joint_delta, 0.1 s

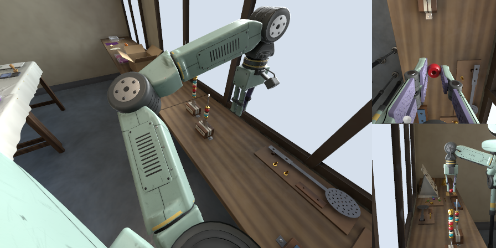R joints -62 111 67 97 65 108 79, 677 68 1044, -1 -1 -100, 84 -54 0, 21. Torso joints 602. Base. Camera 228 41 1337, 64 36 -68, 49 -87 0

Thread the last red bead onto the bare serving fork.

R492510516406529522603490 B500500500
